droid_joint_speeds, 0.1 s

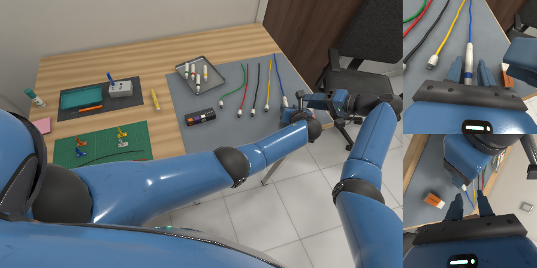R joints 15 41 60 56 -89 -8, 718 -195 89, 33 77 -55, -13 61 78, 35. L joints -41 47 36 -53 -55 -107, 719 -139 24, 81 17 -56, 21 -98 0, 38. Torso joints 640. Camera 96 22 690, 50 17 -85, 32 -95 0

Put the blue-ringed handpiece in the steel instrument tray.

[0.00, 0.00, 0.00, 0.00, 0.00, 0.00, 0.63, 0.01, 0.00, -0.02, -0.01, 0.02, 0.01, 0.60, 0.000]
